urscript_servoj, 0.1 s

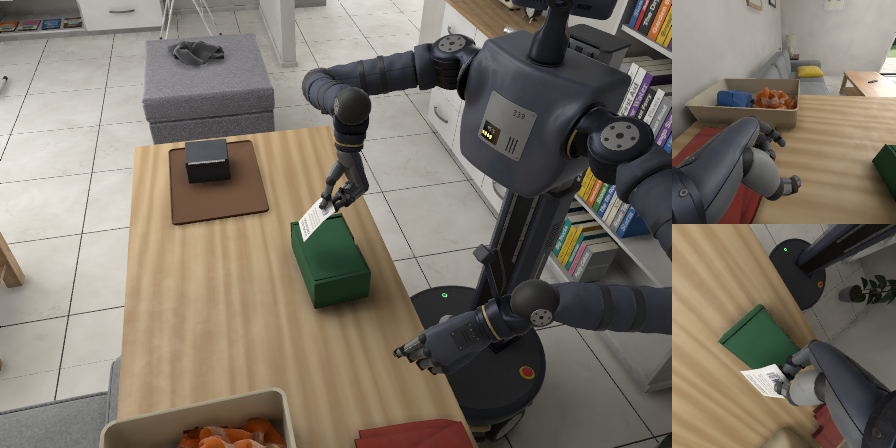R joints 71 38 -62 116 76 -98 -102, 503 -121 210, 73 6 -68, -68 21 -71, 0, tips 15 42 124, 23 53 125, 7 51 126, -10 43 56, -22 42 51. L joints 56 71 -64 112 66 -36 60, 560 239 174, 12 -56 -82, -99 -8 -9, 32, tips 16 -14 124, 15 -80 125, 6 -44 74, -9 -40 66, -22 -39 59. Torso joints 692. Base. Camera 985 595 927, -43 -61 -67, -83 56 3
servoj([1.2441, 0.6571, -1.0895, 2.0226, 1.3285, -1.7086, -1.7727]) # right
rq_move(255) # right
set_thumb([0.015, 0.042, 0.124]) # right
set_index([0.023, 0.053, 0.125]) # right
set_middle([0.007, 0.051, 0.126]) # right
set_ring([-0.010, 0.043, 0.056]) # right
set_little([-0.022, 0.042, 0.051]) # right
servoj([0.9735, 1.2383, -1.1113, 1.9547, 1.1455, -0.6225, 1.0553]) # left
rq_move(169) # left
set_thumb([0.016, -0.014, 0.124]) # left
set_index([0.015, -0.080, 0.125]) # left
set_middle([0.006, -0.044, 0.074]) # left
set_ring([-0.009, -0.040, 0.066]) # left
set_little([-0.022, -0.039, 0.059]) # left
set_torso([0.692])
set_base([0.000, 0.000, 0.0000])

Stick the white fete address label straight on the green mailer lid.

servoj([1.2449, 0.6556, -1.0917, 2.0213, 1.3296, -1.7109, -1.7763]) # right
set_thumb([0.016, 0.059, 0.117]) # right
set_index([0.021, 0.044, 0.122]) # right
set_middle([0.006, 0.043, 0.122]) # right
set_little([-0.021, 0.042, 0.051]) # right
servoj([0.9785, 1.2272, -1.1136, 1.9499, 1.1609, -0.6248, 1.0328]) # left
rq_move(178) # left
set_thumb([0.016, -0.019, 0.124]) # left
set_index([0.015, -0.076, 0.125]) # left
set_middle([0.006, -0.043, 0.073]) # left
set_ring([-0.009, -0.040, 0.065]) # left
set_little([-0.022, -0.040, 0.059]) # left
set_base([0.000, 0.000, -0.0001])
